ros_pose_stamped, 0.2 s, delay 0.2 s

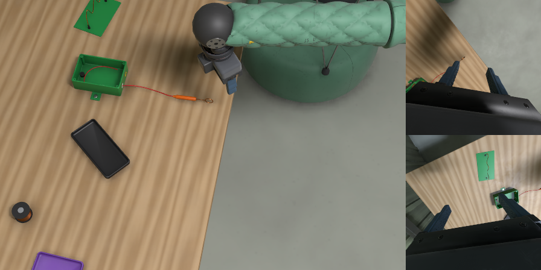R 691 -586 243, 0 0 -100, 0 100 0, 110. L 814 -117 158, -9 9 -99, 70 71 0, 62. Camera 1590 83 1438, -43 -14 -89, -31 95 0
right_pose: {position: {x: 0.6906, y: -0.5858, z: 0.2434}, orientation: {x: 0.000, y: -1.000, z: -0.001, w: 0.001}}
right_gripper: {position: 0.1100}
left_pose: {position: {x: 0.8136, y: -0.1172, z: 0.1579}, orientation: {x: -0.378, y: -0.924, z: -0.024, w: 0.060}}
left_gripper: {position: 0.0620}

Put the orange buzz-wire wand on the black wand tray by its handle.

right_pose: {position: {x: 0.6905, y: -0.5859, z: 0.2436}, orientation: {x: 0.000, y: -1.000, z: 0.000, w: 0.000}}
left_pose: {position: {x: 0.8115, y: -0.1585, z: 0.1353}, orientation: {x: -0.516, y: -0.852, z: -0.046, w: 0.074}}
left_gripper: {position: 0.0500}
